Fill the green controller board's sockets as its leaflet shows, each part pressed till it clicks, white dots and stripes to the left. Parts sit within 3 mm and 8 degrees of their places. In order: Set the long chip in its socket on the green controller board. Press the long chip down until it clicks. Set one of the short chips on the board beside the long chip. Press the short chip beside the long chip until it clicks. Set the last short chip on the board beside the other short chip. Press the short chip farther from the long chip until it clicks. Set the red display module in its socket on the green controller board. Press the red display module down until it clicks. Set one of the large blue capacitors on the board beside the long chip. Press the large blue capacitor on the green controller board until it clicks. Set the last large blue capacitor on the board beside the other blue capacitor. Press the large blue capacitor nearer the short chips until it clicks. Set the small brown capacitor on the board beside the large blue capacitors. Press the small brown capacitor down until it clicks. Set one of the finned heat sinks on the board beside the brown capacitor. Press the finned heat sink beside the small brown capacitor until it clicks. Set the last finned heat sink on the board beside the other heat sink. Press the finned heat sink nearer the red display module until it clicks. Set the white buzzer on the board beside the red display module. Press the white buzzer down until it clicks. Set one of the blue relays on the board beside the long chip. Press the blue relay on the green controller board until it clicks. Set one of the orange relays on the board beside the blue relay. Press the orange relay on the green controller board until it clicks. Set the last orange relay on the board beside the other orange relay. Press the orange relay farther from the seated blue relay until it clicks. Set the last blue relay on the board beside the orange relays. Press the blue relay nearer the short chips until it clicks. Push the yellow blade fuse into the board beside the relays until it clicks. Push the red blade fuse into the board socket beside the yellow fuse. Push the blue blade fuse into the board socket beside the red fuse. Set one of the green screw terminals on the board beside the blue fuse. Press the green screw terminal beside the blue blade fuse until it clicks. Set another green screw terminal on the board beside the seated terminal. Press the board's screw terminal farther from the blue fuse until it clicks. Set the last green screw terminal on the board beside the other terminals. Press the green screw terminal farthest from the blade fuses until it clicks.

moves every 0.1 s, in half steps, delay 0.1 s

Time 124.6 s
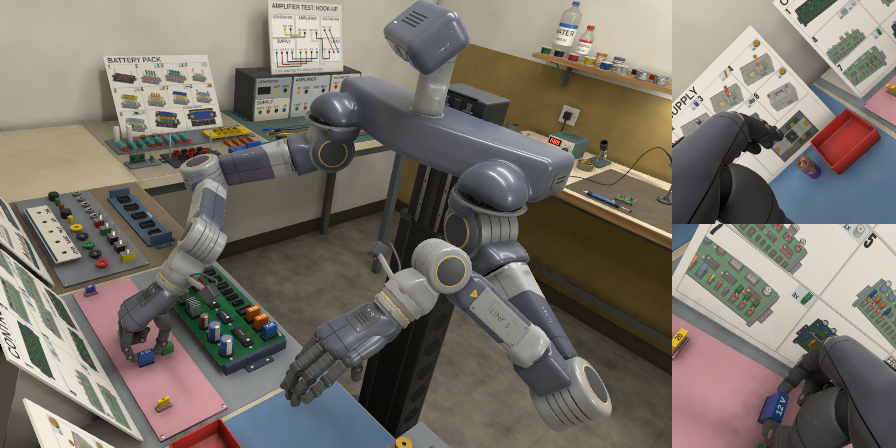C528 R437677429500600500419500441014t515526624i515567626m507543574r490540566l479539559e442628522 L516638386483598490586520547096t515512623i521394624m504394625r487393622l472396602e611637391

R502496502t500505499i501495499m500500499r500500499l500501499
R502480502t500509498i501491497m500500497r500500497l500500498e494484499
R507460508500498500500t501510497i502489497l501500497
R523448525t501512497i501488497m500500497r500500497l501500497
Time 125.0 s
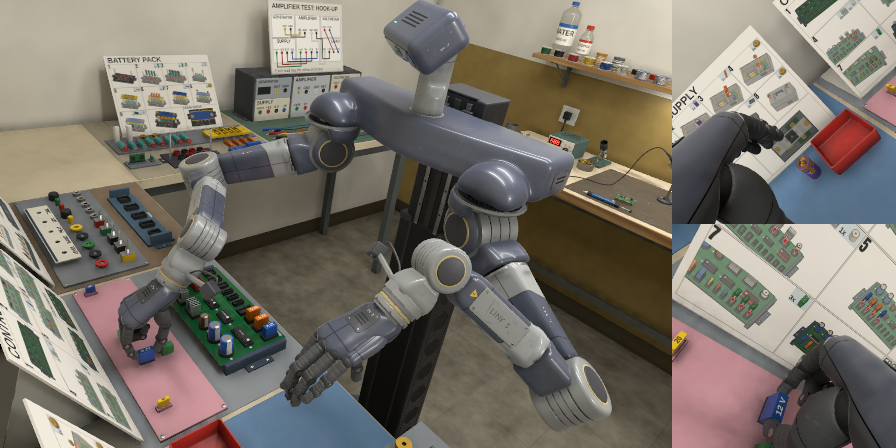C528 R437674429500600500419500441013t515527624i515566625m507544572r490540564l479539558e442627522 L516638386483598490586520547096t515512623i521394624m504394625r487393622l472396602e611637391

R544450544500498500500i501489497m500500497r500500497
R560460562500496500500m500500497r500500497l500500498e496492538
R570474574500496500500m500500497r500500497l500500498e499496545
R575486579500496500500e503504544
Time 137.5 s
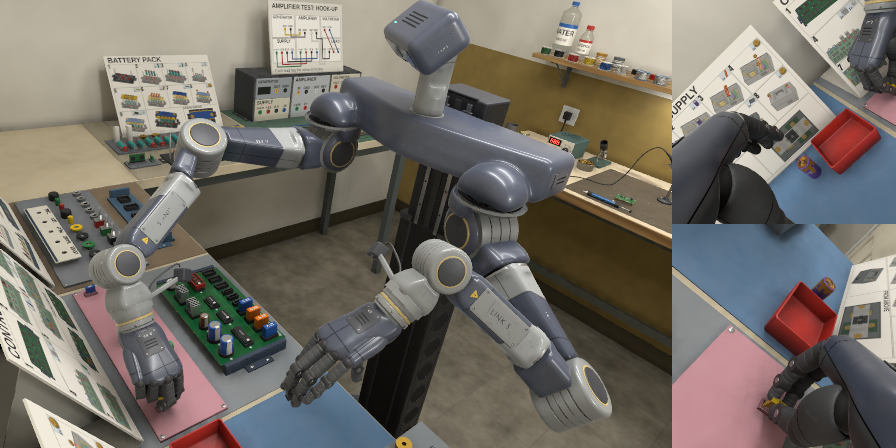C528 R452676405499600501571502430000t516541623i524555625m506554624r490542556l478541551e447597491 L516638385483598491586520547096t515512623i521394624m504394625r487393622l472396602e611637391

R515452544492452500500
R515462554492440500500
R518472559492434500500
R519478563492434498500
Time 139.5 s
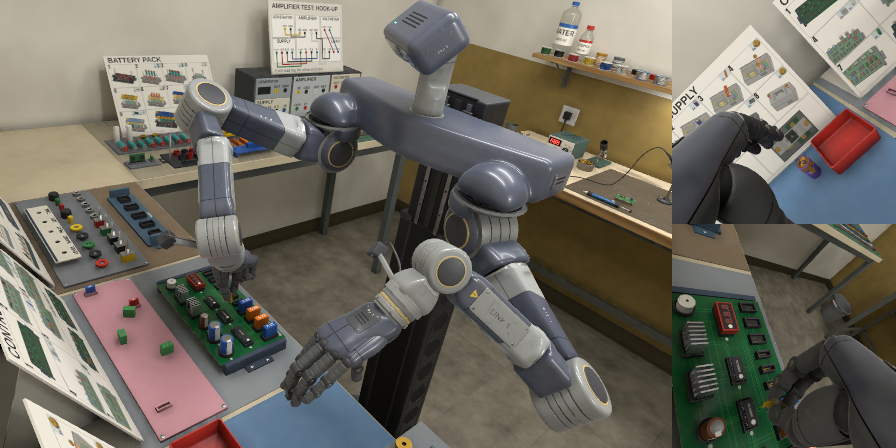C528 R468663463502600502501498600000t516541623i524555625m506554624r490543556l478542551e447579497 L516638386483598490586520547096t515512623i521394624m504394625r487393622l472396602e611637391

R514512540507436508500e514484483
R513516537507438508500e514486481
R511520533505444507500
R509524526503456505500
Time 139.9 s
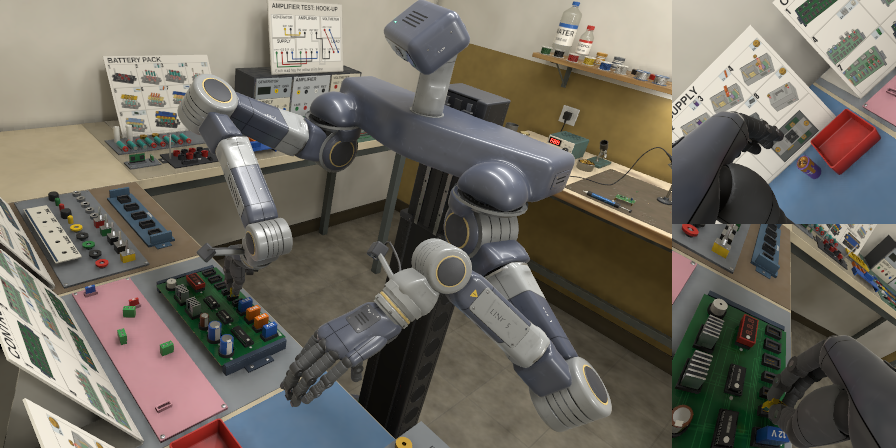C528 R471666471495600507454492588000t516541623i524555625m506554624r490543556l478542551e450576494 L516638386483598490586520547096t515512623i521394624m504394625r487393622l472396602e611637391

R506526520503468505500
R504516511502484502500
hold
R502500502
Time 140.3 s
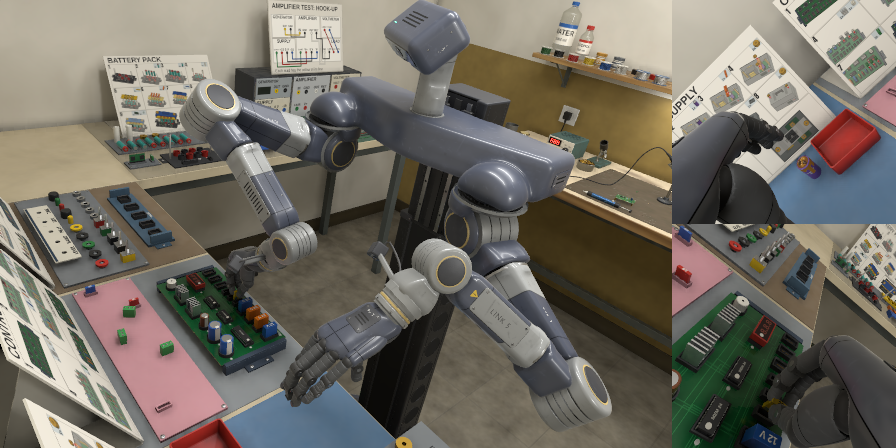C528 R472671475490599507434488574000t516541623i524555625m506554624r490543556l478542551e452578490 L516638386483598490586520547096t515512623i521394624m504394625r487393622l472396602e611637391

hold
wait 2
R500502502497500495500
R498506502496500491500
R497506503
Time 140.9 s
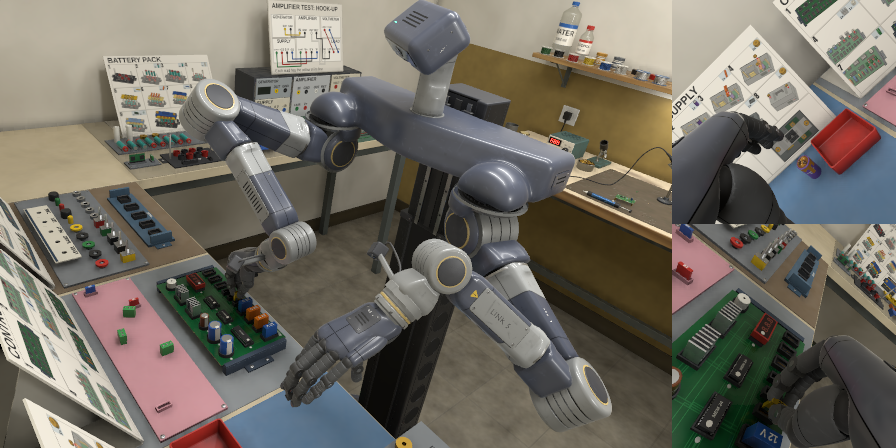C528 R472672475492600506434491574000t516541623i524555625m506554624r490543556l478542551e451578491 L516638385483598490586520547096t515512623i521394624m504394625r487393622l472396602e611637391

R497506503498502498500
R502504502
R504504501
R503506503
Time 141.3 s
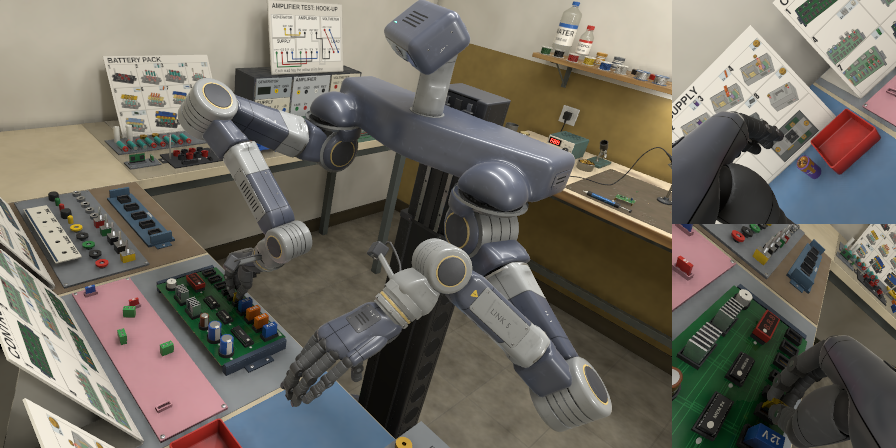C528 R472672475494600505434492575000t516541623i524555624m506554624r490543556l478542551e450578493 L516638386483598490586520547096t515512623i521394624m504394625r487393622l472396602e611637391

R500506502
R498508502t505543471i494475486
R498510502
hold
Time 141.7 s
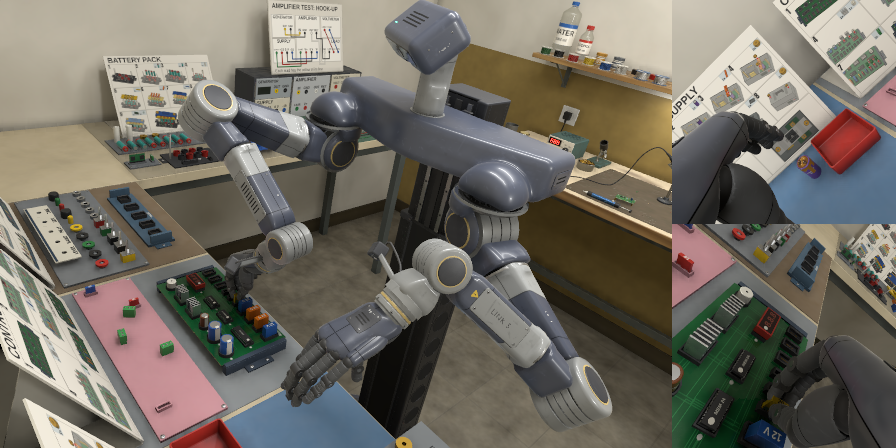C528 R472673475494600505434492575000t516542623i524555624m506554624r490543556l478542551e450579492 L516638386483598490586520547096t515512623i521394624m504394625r487393622l472396602e611637391

hold
R497512503
R499518504
R499524504
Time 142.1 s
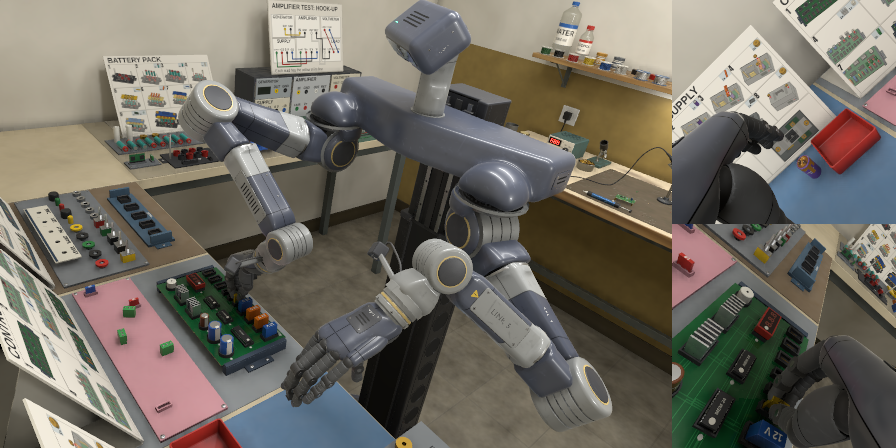C528 R472673475494600505434492575000t515542623i523555624m506554624r490543556l478542551e450579492 L516638386483598490586520547096t515512623i521394624m504394625r487393622l472396602e611637391

R499528504t508545468i495477488
R499528504
hold
R497518503
R497512503
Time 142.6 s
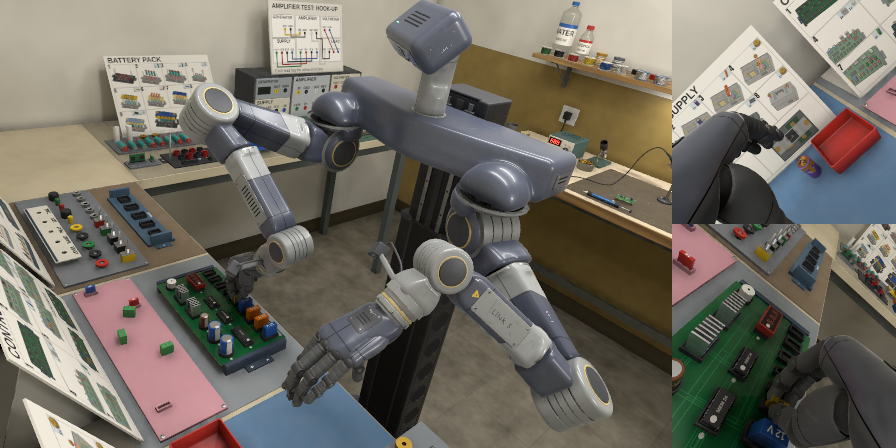C528 R472675475494600505434492575000t516542623i524555624m506554624r490543556l478542551e450580491 L517638386483598490586520547096t515512623i521394624m504394625r487393622l472396602e611637391

R498504502
R498498502
R498496502
R498494502
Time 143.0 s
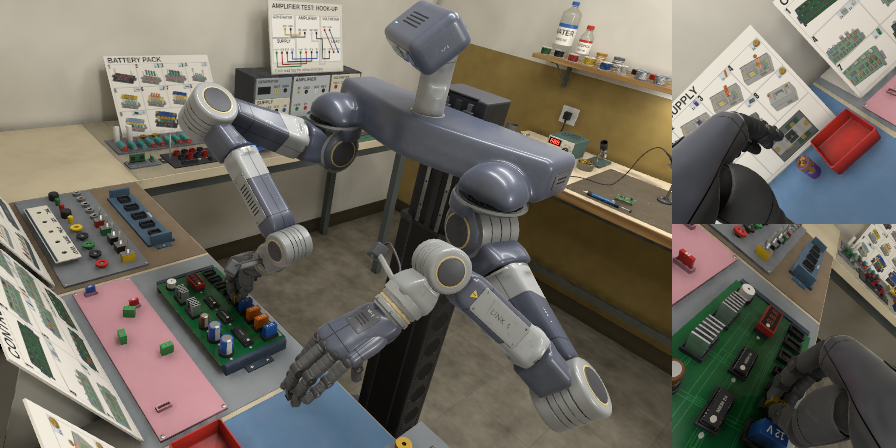C528 R472675475495600505434493575000t516542623i524555625m506554624r490543556l478542551e450580492 L516638386483598491586520547096t515512623i521394624m504394625r487393622l472396602e611637391

hold
hold
R497496503t503526487i497488494m499487493
R495496505t499500500i500499500m500499500
R495494505t500499500i500501500m501502500
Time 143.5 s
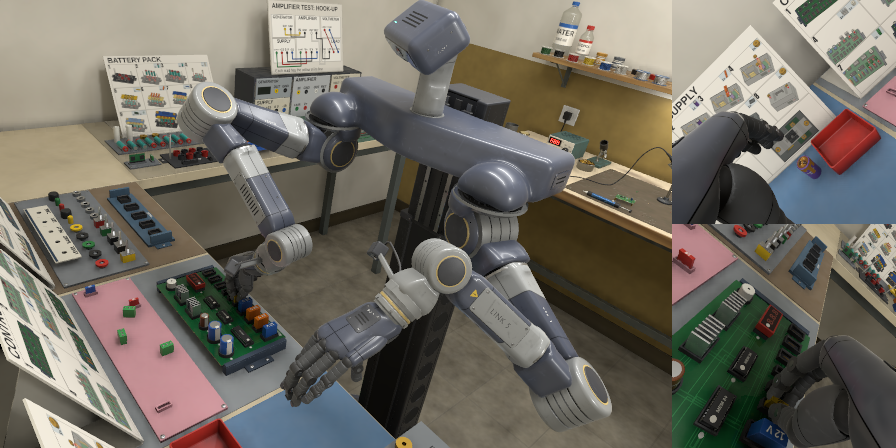C528 R472674475495600505434493575000t516542623i524556625m505554625r490543556l478542551e450580492 L516638386483598490586520547096t515512623i521394624m504394625r487393622l472396602e611637391

R492492507t500498500i500503500m502504500
R494486507t500498499i500504499m501504499
R492480507i500503500
R477472501500498500500t501502498i500500501
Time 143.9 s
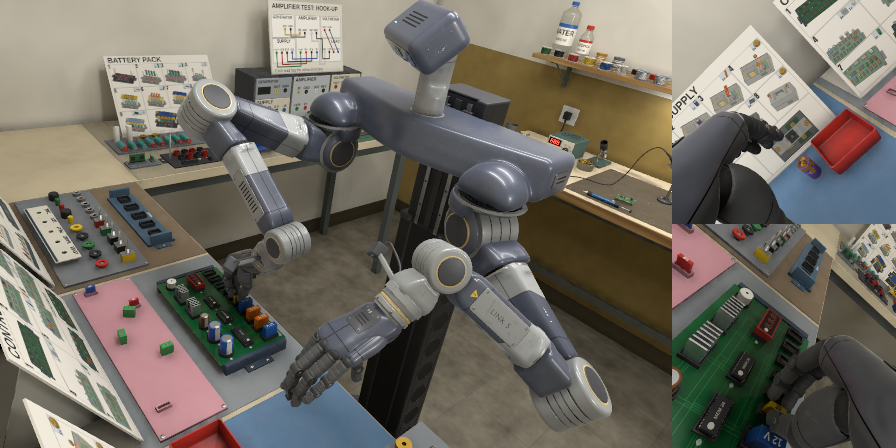C528 R471673476495600505434493575008t515535624i524558625m506557624r490543556l478542551e450578493 L516638385483598490586520547096t515512623i521394624m504394625r487393622l472396602e611637391

R456470497498498498500t501503499i500499501
R430474493497498497500t500499500m500500501r500499502l500499501
R410482489497498497500t499497501i499501500m500501501r500500504l501498505e479492561
R402490487497498497500r500499504l501497505e473512562
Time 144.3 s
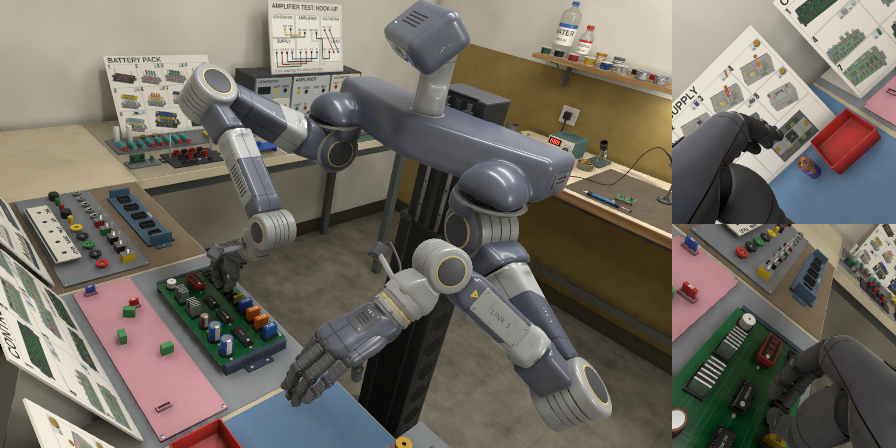C528 R462667474496600504433494574007t516537623i525559625m506559624r490543556l478542551e448572501 L516638386483598490586520547096t515512623i521394624m504394625r487393622l472396602e611637391

R399496487497498497500t499498501r500498506l500499504
R398500489497498497500r500498505l500500503
R401502487497498497500t500499501r500500503l500500503
R404506488497498497500r500500502l501500502
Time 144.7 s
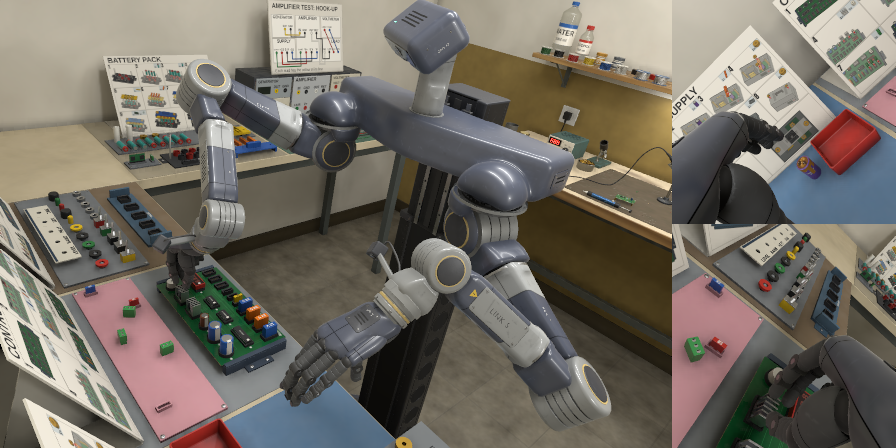C528 R440666471499600502432498573011t515534624i524560625m506560625r490540563l478540556e444574513 L516638386483598490586520547096t515512623i521394624m504394625r487393622l472396602e611637391

R410510489497498497500r500500502
R430518491496498499500l501500501
R452522494
R478514497498500500500
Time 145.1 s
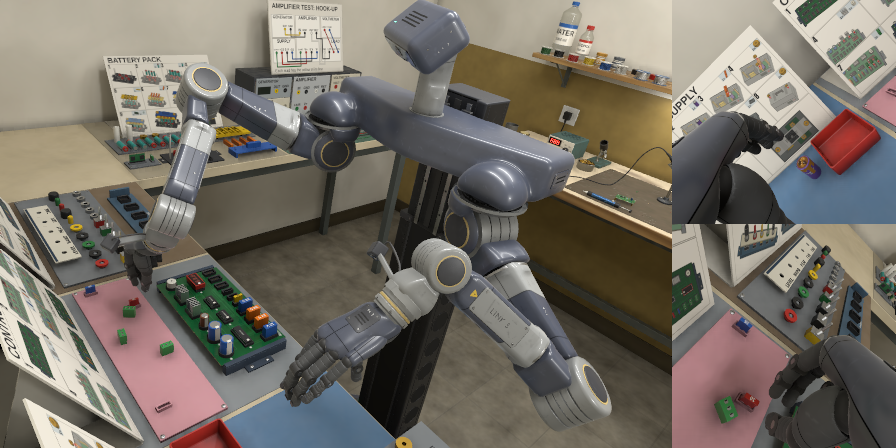C528 R421668468501600500431501573012t515533625i524560625m506560625r490541566l479540559e442577515 L516638386483598490586520547096t515512623i521394624m504394625r487393622l472396602e611637391

hold
hold
hold
hold
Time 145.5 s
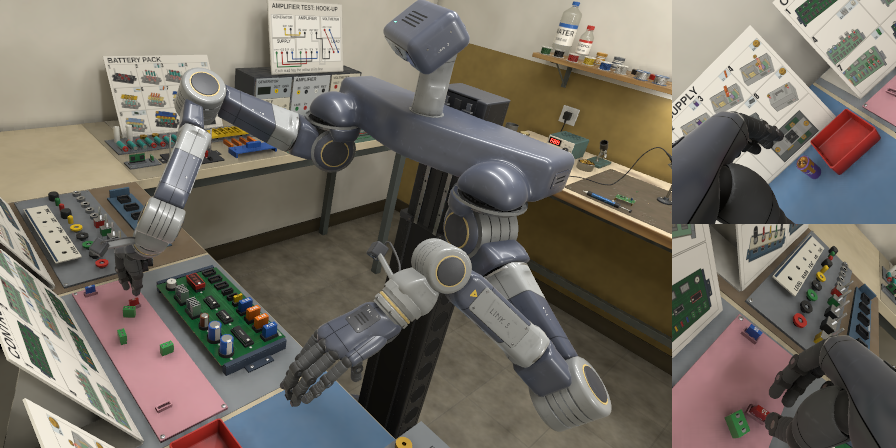C528 R418670468502600499431502573012t515533625i524560625m506560625r490541566l479540559e441579515 L516638386483598490586520547096t515512623i521394624m504394625r487393622l472396602e611637391

R502500500
R502500498
hold
hold
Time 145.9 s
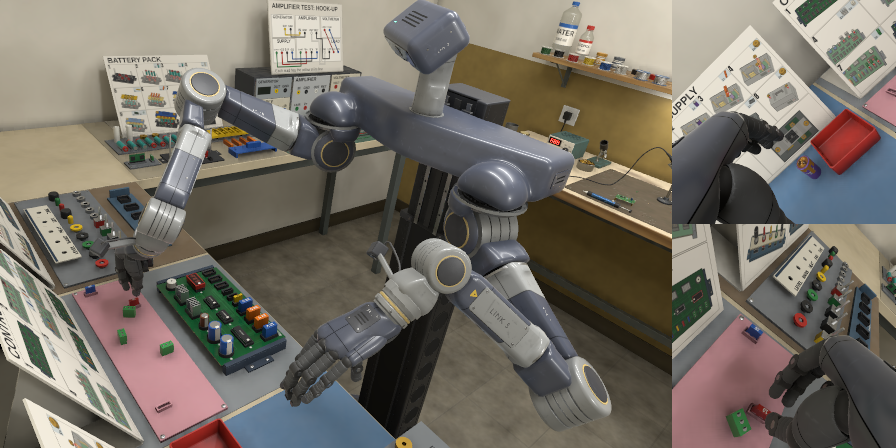C528 R418670467502600499431502573012t515533625i524560625m506560625r490541566l479540559e441579515 L516638386483598490586520547096t515512623i521394624m504394625r487393622l472396602e611637391

hold
R501512504
R501524504
R501530504
R500530502
